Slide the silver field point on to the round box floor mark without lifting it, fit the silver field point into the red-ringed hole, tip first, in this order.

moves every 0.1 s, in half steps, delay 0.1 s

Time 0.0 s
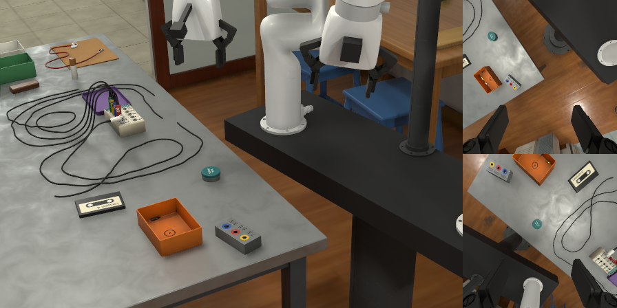C529 R476660637499599484407505537089e521603744 L544648572488598516598514487089e655606577

hold
R499502496500496502500
R498506491499490504495
R493514478499478506500
R488522464496464509492
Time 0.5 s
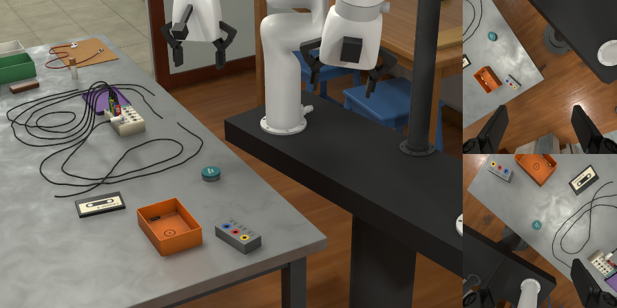C529 R475661635498599483405503530084e520603743 L544648572488598516598514487089e655606577

R485528451494450515500
R483534444493442519495
R480536438495438521500
R478538437494436523495
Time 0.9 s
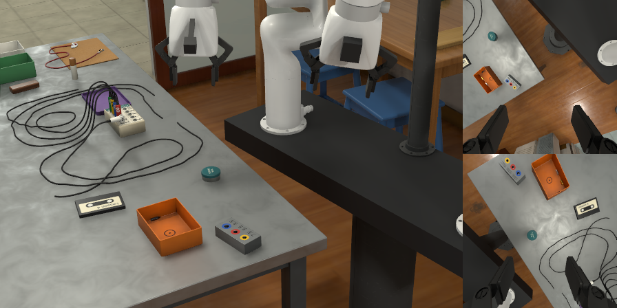C529 R472666626494598479400494499075e518602738 L544648572488598516598514487089e655606577

R479536435494436525500
R481536436494436525495
R481536436495436528500
R479534435497438528495
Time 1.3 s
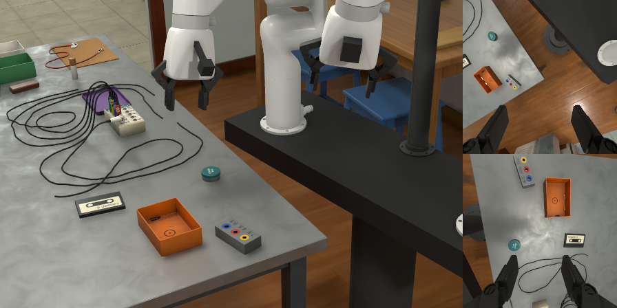C529 R469674613489596473413478456065e517600728 L544648572488598516598514487089e655606577

R479538435500438527500
R481538434502438525493
R479540435509438523500
R477540433516438518493
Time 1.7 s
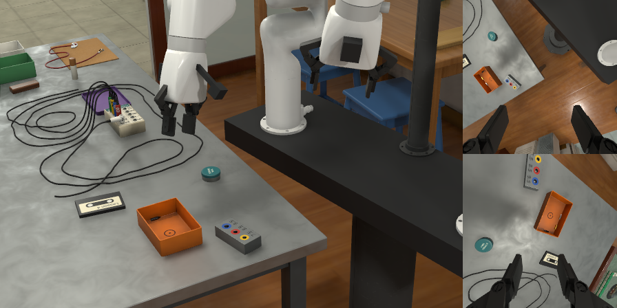C529 R464681600485594469444466424053e518600714 L544648572488598516598514487089e655606577

R480542431522440511500
R479544433525440506493
R481546434529440501500
R482546432529438499491e484570381
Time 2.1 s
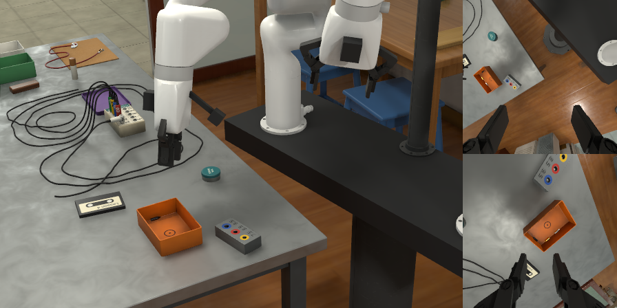C529 R460690587490597479484478404039e522605690 L544648572488598516598514487089e655606577

R481548434526440496500
R480550438524440495500
R482550448519448496500
R486546457513454497500
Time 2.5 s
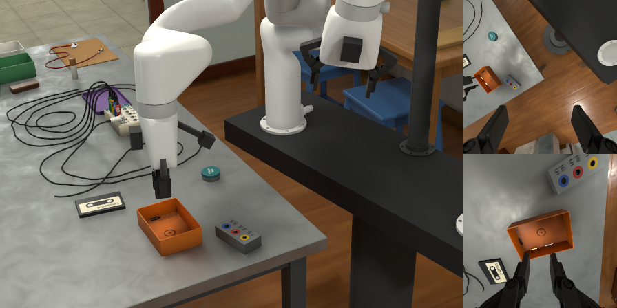C529 R456701573498600496529497404031e513624665 L544648572488598516598514487089e655606577

R493540471509466496500
R494528484502480499500
R496514493500490500500
hold
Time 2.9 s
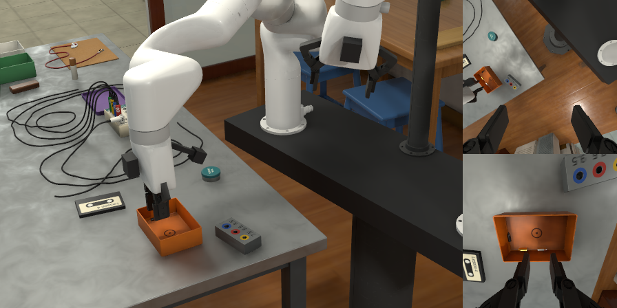C529 R455707569500600500544500410031e509632660 L544648572488598516598514487089e655606577

hold
R500500500
hold
hold
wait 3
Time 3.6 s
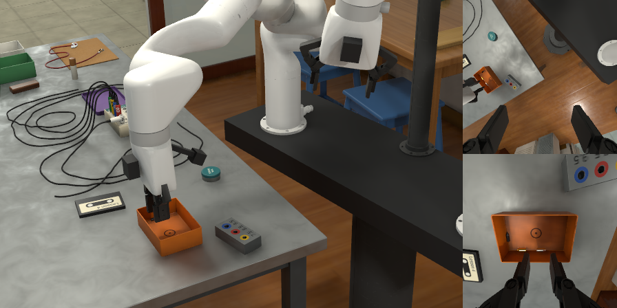C529 R455707569500600500545500411031e509632660 L544648572488598516598514487089e655606577

hold
R500504498
R500512498
R501526496
R501540496
R499548496
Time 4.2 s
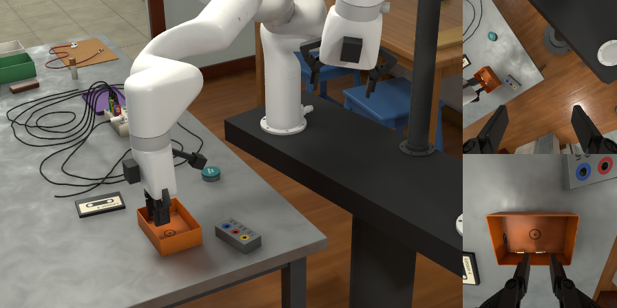C529 R455710568500600500545500411031e509633659 L544648572488598516598514487089e655606577

R499548498
R496538499
R498528500
R498516500
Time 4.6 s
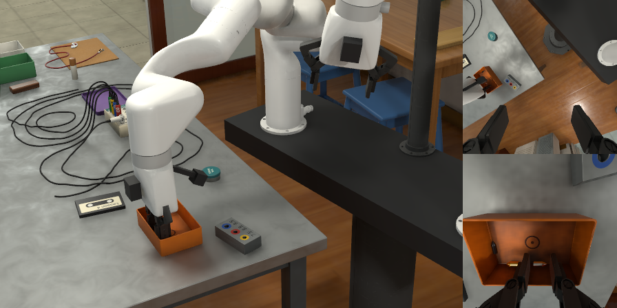C529 R454719568500600500545500411031e508636658 L544648572488598516598514487089e655606577

R498508500
hold
hold
hold
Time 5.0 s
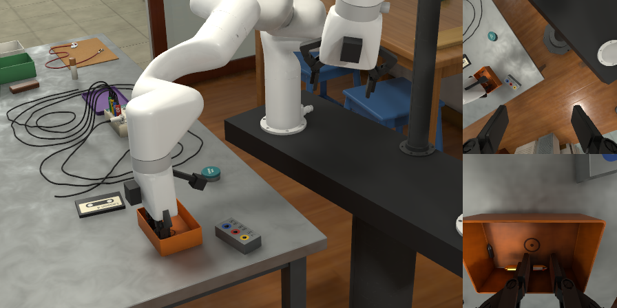C529 R454721568500600500545500411031e508637657 L544648572488598516598514487089e655606577

R500498498
hold
hold
R500500500500500500488
Re505504497
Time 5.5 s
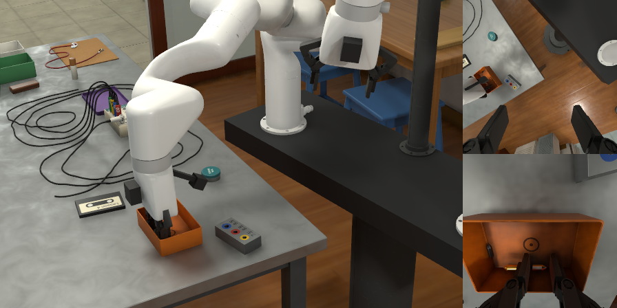C529 R454721567500600500545500411031e508637657 L544648572488598516598514487089e655606577

R500500500
R500500500500500500493
hold
hold
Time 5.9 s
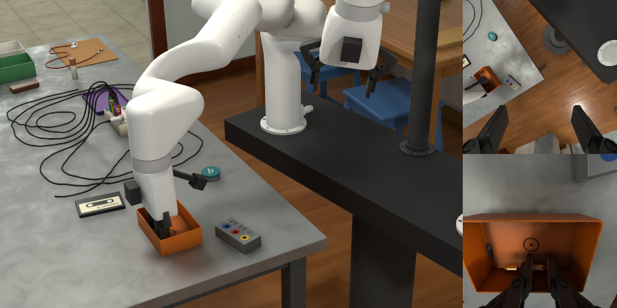C529 R454721567500600500545500411022e509637657 L544648572488598516598514487089e655606577

R500500500500502500504
R500500500500506500500
R502502499500516500500
R505502497500528500500
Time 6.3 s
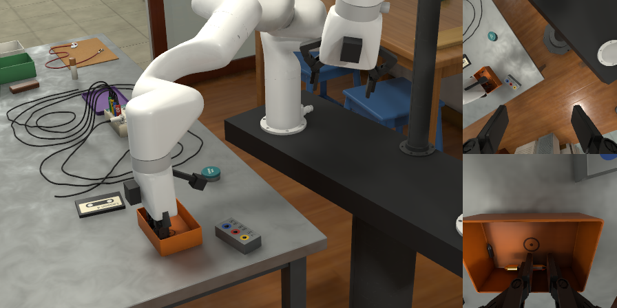C529 R454721568500600500542500409022e509637657 L544648572488598516598514487089e655606577

R507502496500540500500
R509502496500548500500
R507502496500550500500
R507502496500552500500
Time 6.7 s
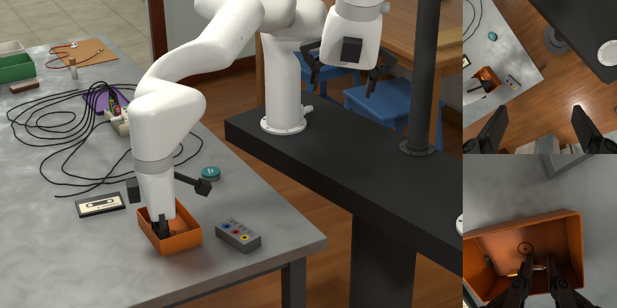C529 R455721567500600500519500402022e510638656 L544648572488598516598514487089e655606577

R508502494500552500500
R508502494500552498500
R506502493500552498500e510512492
R506502493500552500500
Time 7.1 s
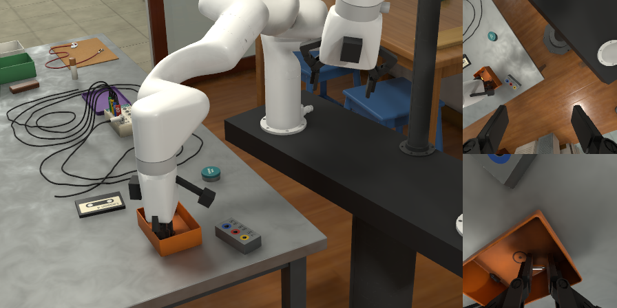C529 R457721566500600500483500402022e511639655 L544648572488598516598514487089e655606577

R508502494500548500500
R505502495500544500500
R505502495500536500500
R503502497500524500500
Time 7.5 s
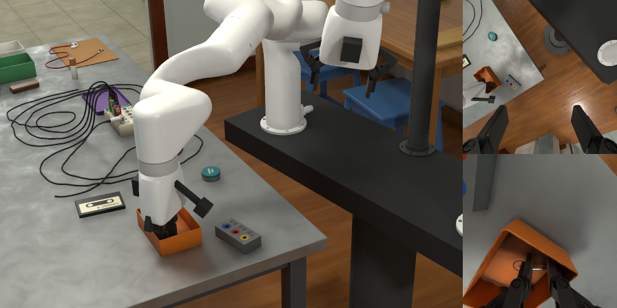C529 R458721564500600500451500413022e513640654 L544648572488598516598514487089e655606577

R502502499500512500500
hold
hold
R502502500500494500500
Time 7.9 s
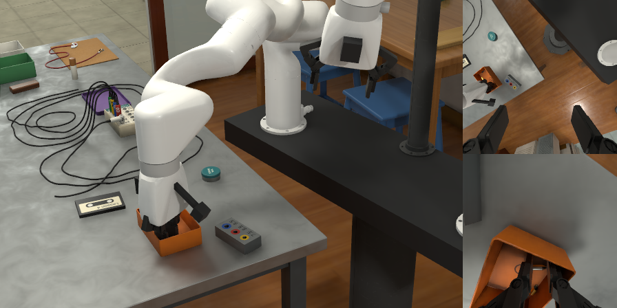C529 R458721564500600500441500419022e513641654 L544648572488598516598514487089e655606577

R502502500500486498500
R501502502500476498500
R501502502500470500500
R503502503498472500500
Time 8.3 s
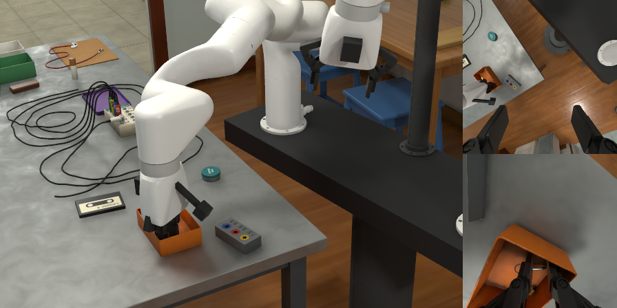C529 R459721564500600500451500413022e513640654 L544648572488598516598514487089e655606577

R503502503500480500510
R502502500500490500504
hold
hold
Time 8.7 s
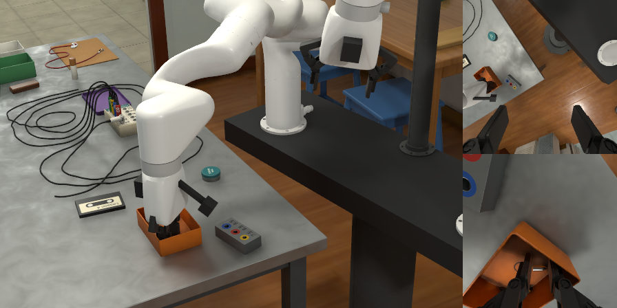C529 R459721565500600500461500408026e513639655 L544648572488598516598514487089e655606577

R498498500
R496498501
R493496502
R495496505
R499498506
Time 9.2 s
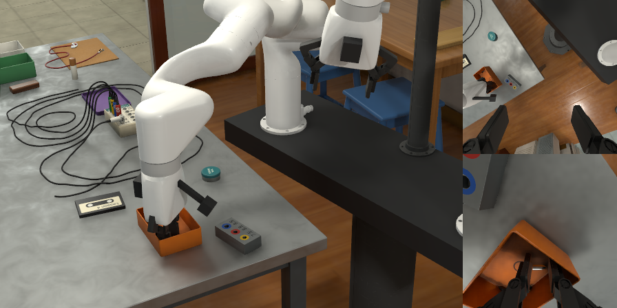C529 R459721565500600500461500408026e513639655 L544648572488598516598514487089e655606577

R503500511
R508500516
R509500523
R508500525e520478511
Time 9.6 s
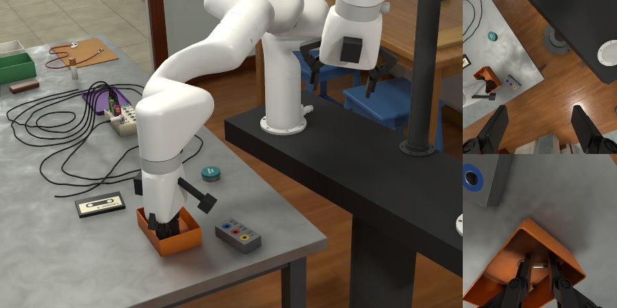C529 R459721567500600500461500408026e514637656 L544648572488598516598514487089e655606577

R508500525e518480509
R509500521
R504500515
R502500511
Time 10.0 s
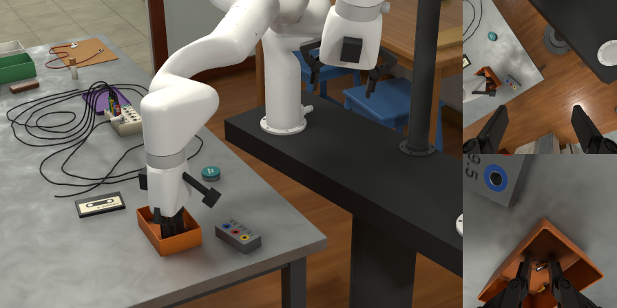C529 R461721571500600500461500408026e518632658 L544648572488598516598514487089e655606577

hold
R500498500
hold
hold
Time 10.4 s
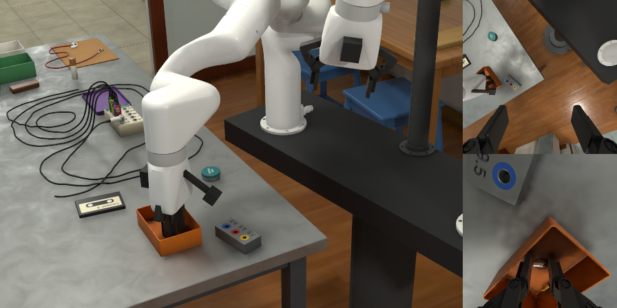C529 R461721573500600500461500408026e518631659 L544648572488598516598514487089e655606577

hold
R500500500500500500507
R500500498500502500500
R499500498500506500500
R497500497500520500500
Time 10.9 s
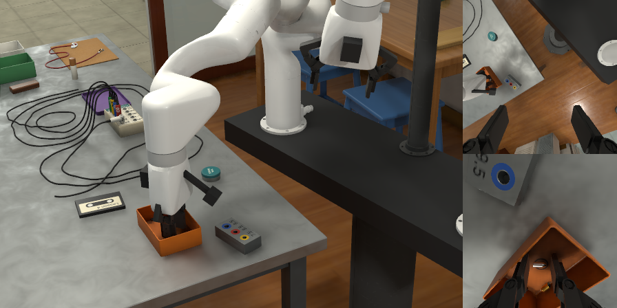C529 R461721572500600500460500408033e518631659 L544648572488598516598514487089e655606577

R494498499500536500500
R494498499500554500500
R496498499500568500500
R496500499500576500500e511512490
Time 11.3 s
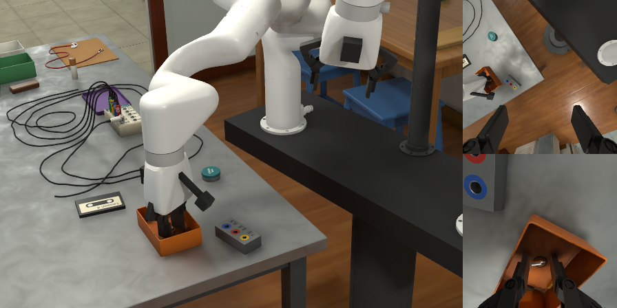C529 R460720572500600500436500423033e518632658 L544648572488598516598514487089e655606577

R494498499500578500500e513514491
R497498497500578500500e511512490
R497502497500580500500e508512492
R495502495500580500500e506514491
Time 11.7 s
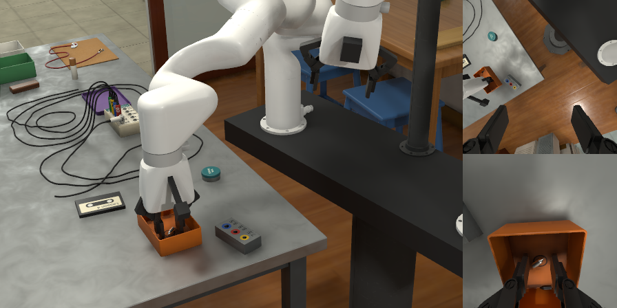C529 R459720572500600500405500468033e520635656 L544648572488598516598514487089e655606577

R495502495500578500489e504516491
R495504495500572500500e504516491
R496502493500560500500
R495504497500544500500
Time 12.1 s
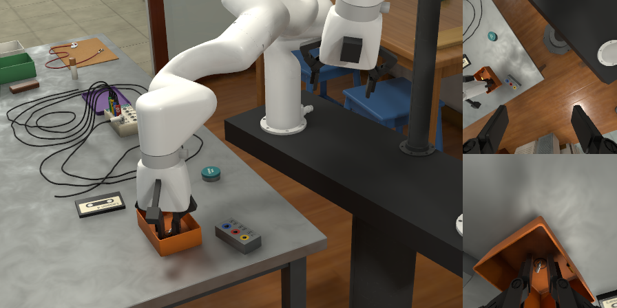C529 R458721571500600500403500524022e521638654 L544648572488598516598514487089e655606577

R495502497500528500500
R497500497500514500500
R498500500
hold
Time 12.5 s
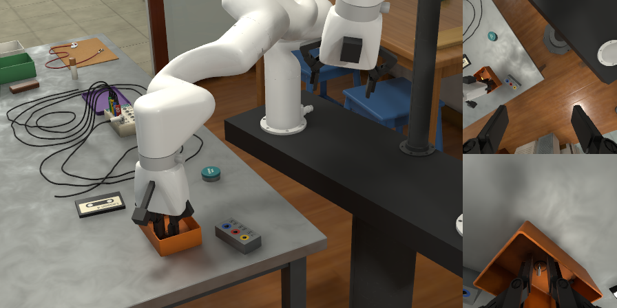C529 R458721570500600500407500537022e521639654 L544648572488598516598514487089e655606577

hold
hold
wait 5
R502500500500504500500
R502500500500508500500
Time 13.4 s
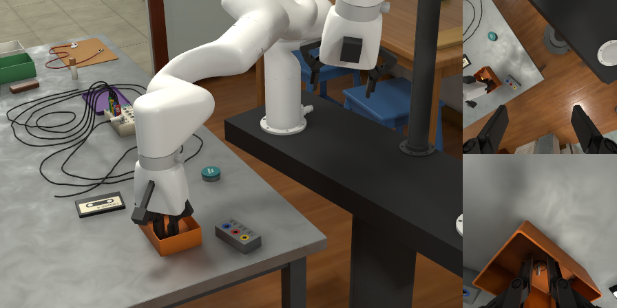C529 R458721570500600500407500537022e521639654 L544648572488598516598514487089e655606577

R501500502500510500500
R501500502500510500478
R501500502500508500500
hold
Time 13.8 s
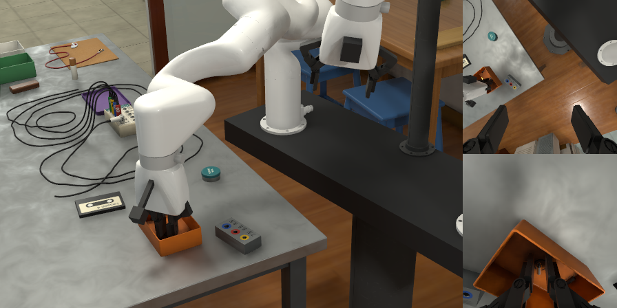C529 R458721571500600500410500543008e522639654 L544648572488598516598514487089e655606577

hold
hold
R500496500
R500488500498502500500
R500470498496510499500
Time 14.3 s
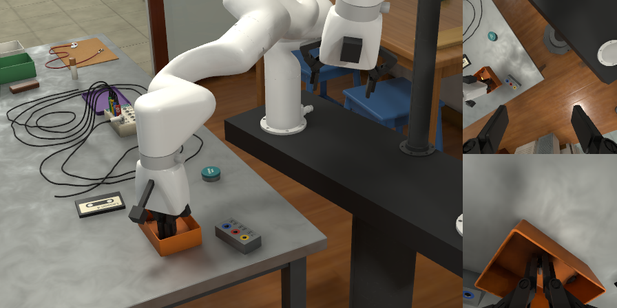C529 R458721571500600500410500544007e522639654 L544648572488598516598514487089e655606577

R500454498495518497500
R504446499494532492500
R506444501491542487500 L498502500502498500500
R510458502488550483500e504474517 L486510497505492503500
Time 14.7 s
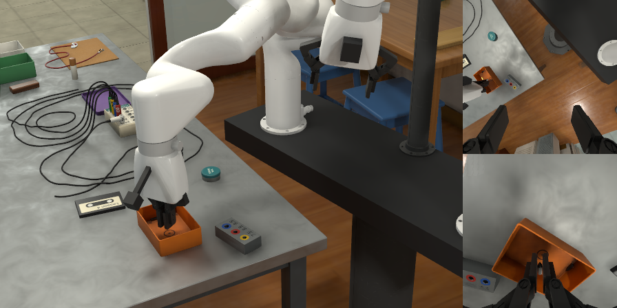C529 R459711570503600496418505558008e522634657 L544648572488598516598514488089e655606577

R514470501485554478500e508474518 L472520495508484508487
R520486501486556474500 L450536492517474514500
R520488503486556472500 L433548490524464518480
R520492503489556470500 L419560487532456522500
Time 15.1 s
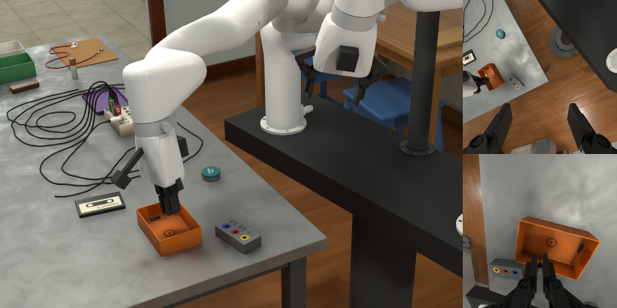C529 R462706571514597483448522582007e523628661 L536653571479595522598521502074e653605577

R522494503489554469500 L415562488536454523486
R522492501492554467500 L411564485539452524500
R520492503492554465500 L411564487544454523486
R520492503494552464500e504482517 L411564485547458526500
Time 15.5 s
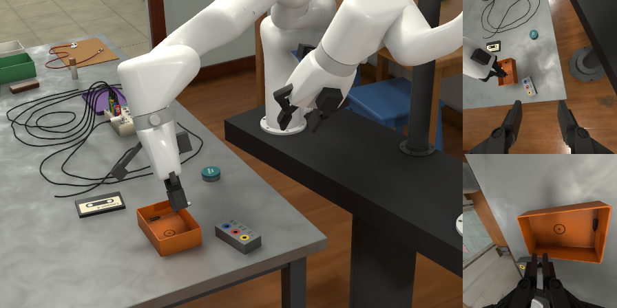C529 R466704571526591468488535593007e523623665 L519665569458584535588528538052e645603576

R520492503495550462500e503484515 L416564482549462526486
R520490501497548460500 L420564483549466526500
R517492504498548458500 L423566486549470526484
R520494503500544457500 L427564488548474524500
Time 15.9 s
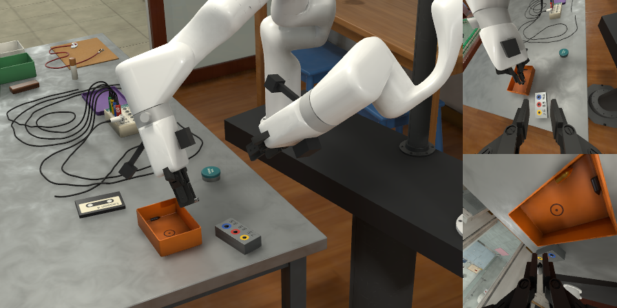C529 R469703572534583456525536590007e524621667 L504676566439564546573524563032e633601573

R517494504502538459500 L428546491541478524500
R514492501500530465500 L430534493533482525500
R510494502500524473500 L438532499526486521500
R508498500502514484500 L452536501521490515500
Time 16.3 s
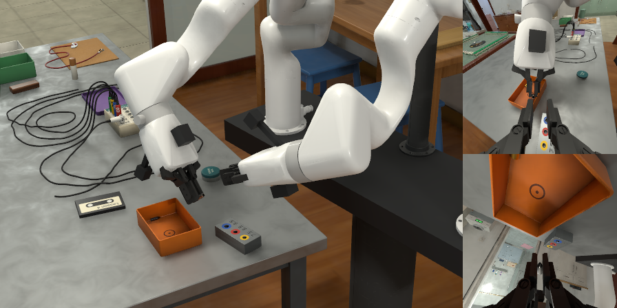C529 R473701572542573446557525578007e522618670 L490687565424540552560513579020e603602591

R504498501500506492500 L464532512514494510500
L475522510509498506500
L484514508505498505500
hold
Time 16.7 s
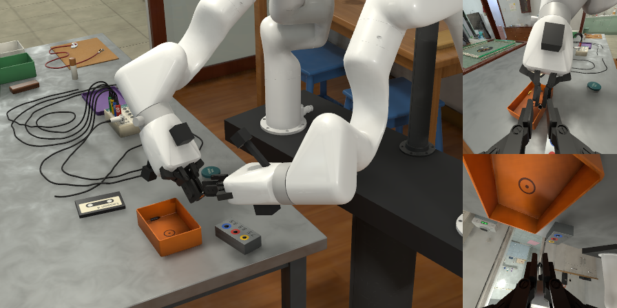C529 R474701572544569443564520574007e521617671 L483693566420529552556508582020e588609596

hold
L500500502
hold
hold
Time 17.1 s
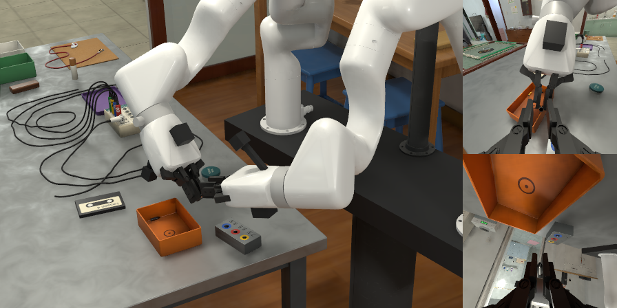C529 R474701572545569443564520574007e521617671 L482694567419528551555508583020e587610597

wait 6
L498500500
L496502501
L493504504
L492508508
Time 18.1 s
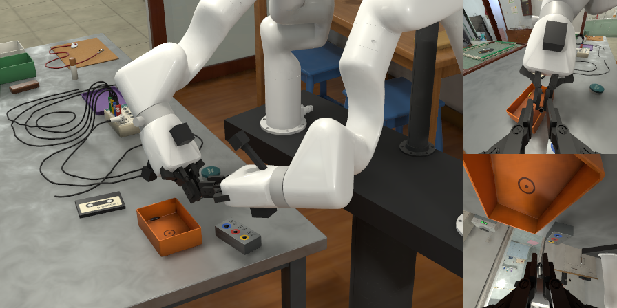C529 R474701572545569443564520574007e521617671 L481694567419528551555508583020e586610597

L492508506
L492508506
L495504503
L495504503
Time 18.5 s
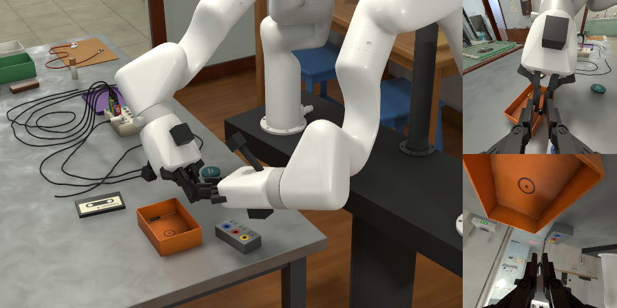C529 R474701572545569443564520574007e521617671 L480695568419528551555508583020e585611598

hold
hold
R500500500
L500500502500500500480
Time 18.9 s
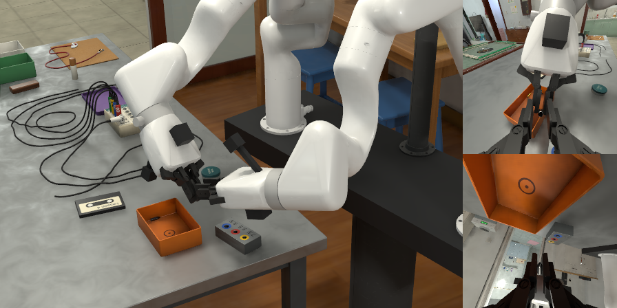C529 R474701572544569443564520574007e521617671 L479696568419528552555508583020e585612598

hold
hold
hold
hold
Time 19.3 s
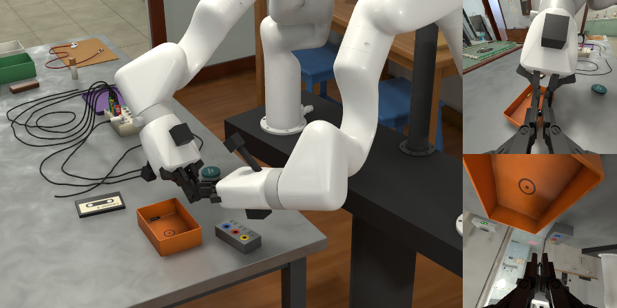C529 R474701572544569443564520574007e521617671 L479696569419528552555508583007e585612598

hold
hold
L500500500
hold
hold
R500500500500500500510
R500500500500500500509
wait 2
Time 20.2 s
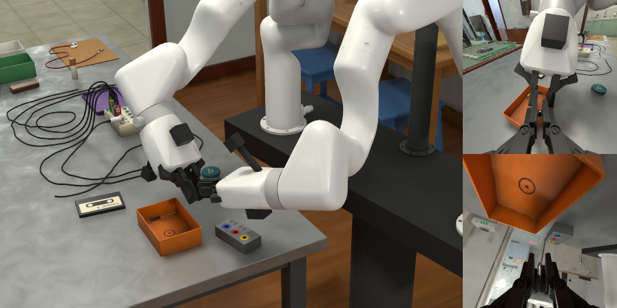C529 R474701572544569443564520574017e521617671 L479696569419528552555508583007e585612598

R498498501
R495496505
R489490512 L502500499
R480486522 L505498497500500498500
R467480533502502500500e495490511 L507500496498500493500
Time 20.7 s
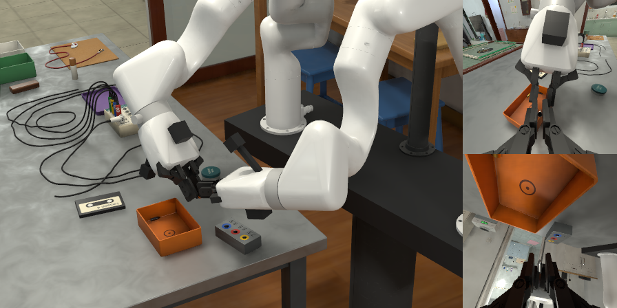C529 R473700574544569443564520574017e521617671 L479696569419528552555508583007e585612598

R459476543e492488515 L511506497492502484500
R456470553502504507506e498480526 L517514498484502471500
R459472560506508516500 L525518492477500459500
R472472563514512526519 L531522493472500452500e531488524
